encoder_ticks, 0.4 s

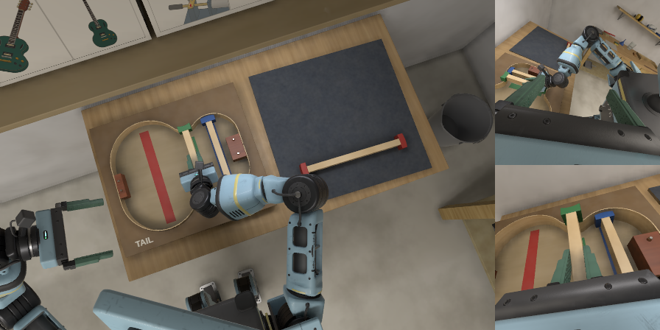R joints 128 26 -124 111 -148 66 111, 600 -118 102, 81 0 -58, 0 -100 0, 22. L joints 108 32 -32 96 -58 85 -4, 431 89 478, -10 -90 -42, -97 0 23, 110. Torso joints 438. Base. Camera 331 -211 1271, 16 -6 -99, -33 -94 0
3503,2344,636,3316,363,2800,3308,22,3275,2417,1685,3144,1390,3020,1999,110,438,0,0,2048

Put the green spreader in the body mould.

3491,2342,635,3312,352,2803,3313,0,3274,2417,1685,3144,1390,3020,1999,110,438,0,0,2048
